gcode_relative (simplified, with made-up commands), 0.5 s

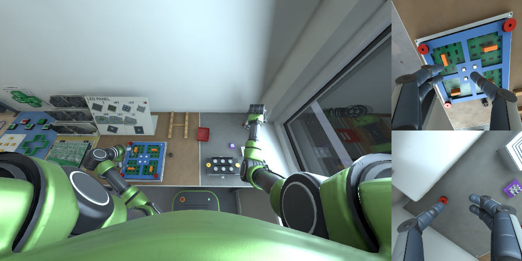R 613 -386 950, -1 0 -100, -78 62 1, 45, tips 0 -31 145, 12 31 146, -12 31 147. L 341 412 975, 0 0 -100, 94 -35 0, 50, tips 0 34 146, 12 -33 146, -12 -33 146. Base. Head 0 60. Camera 100 -1 1756, 50 0 -87, 0 -100 0

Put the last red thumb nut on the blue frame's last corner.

T1 G91 G1 X25.6 Y-3.6 Z-46.6 A0.4 B-0.1 C4.1 S45.4
T2 G91 G1 X-3.2 Y-1.0 Z1.3 A0.0 B0.0 C0.3 S50.1
